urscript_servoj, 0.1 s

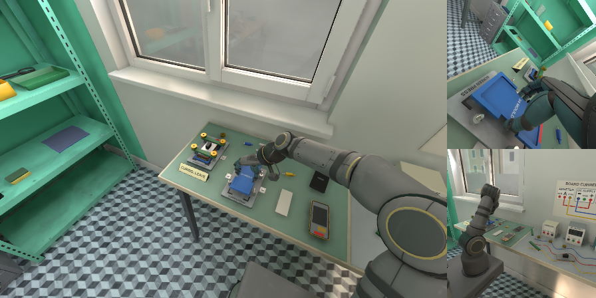R joints 12 28 49 101 17 41 -71, 405 296 54, 0 0 -100, 1 100 0, 50, tips 13 6 105, 18 68 106, 4 69 106. Torso joints 442. Base. Head 26 45. Camera 12 195 594, 63 31 -71, 44 -90 0
servoj([0.2127, 0.4841, 0.8540, 1.7678, 0.2916, 0.7176, -1.2336])
rq_move(97)
set_thumb([0.013, 0.006, 0.105])
set_index([0.018, 0.068, 0.106])
set_middle([0.004, 0.069, 0.106])
set_torso([0.442])
set_base([0.000, 0.000, 0.0000])
set_head([0.4587, 0.7940])

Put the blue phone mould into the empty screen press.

servoj([0.1970, 0.5251, 0.8404, 1.7862, 0.2776, 0.6677, -1.2477])
rq_move(143)
set_thumb([0.013, 0.014, 0.105])
set_index([0.018, 0.063, 0.105])
set_middle([0.004, 0.066, 0.105])
set_head([0.4568, 0.7938])
